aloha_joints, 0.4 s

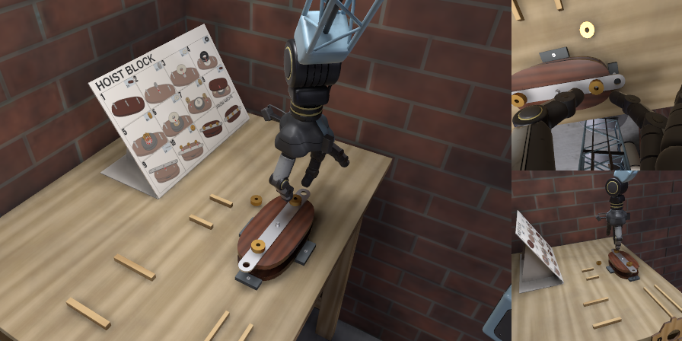R joints -49 42 -45 122 52 37 54, 591 110 105, 1 0 -100, 4 -100 0, 38, tips 0 -32 176, 30 122 160, 0 30 178, -30 124 158. Torso joints 621. Camera 160 645 688, 56 -54 -63, -68 -73 2
[-0.851, 0.733, -0.791, 2.136, 0.912, 0.641, 0.940, 0.25, 0.000, -0.032, 0.176, 0.030, 0.122, 0.160, 0.000, 0.030, 0.178, -0.030, 0.124, 0.158, 0.621]

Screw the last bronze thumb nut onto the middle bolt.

[-0.801, 0.694, -0.728, 2.137, 0.840, 0.608, 0.617, 0.25, 0.000, -0.032, 0.176, 0.030, 0.125, 0.157, 0.000, 0.030, 0.178, -0.030, 0.124, 0.158, 0.621]
